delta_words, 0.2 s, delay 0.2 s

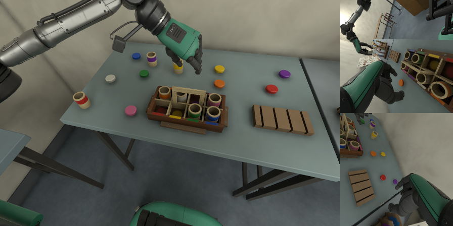R 416 240 267, 16 99 6, -36 1 93, 28, tips 15 17 124, 15 76 126, 7 44 74, -10 40 66, -21 39 60. L 41 290 373, 26 91 33, -79 1 61, 30, tips 14 -16 124, 15 -78 126, 6 -44 74, -10 -40 66, -22 -39 60. Base. Camera 429, -4 81 58, 100 5 0

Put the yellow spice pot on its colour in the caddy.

R right 0 open 1t500500500m500500499r500500499l500500500 L left 15 down 24 away 87 tipaway 1 ccw 2t500500500i500500500m500500500r500500500l500500500 B500500500
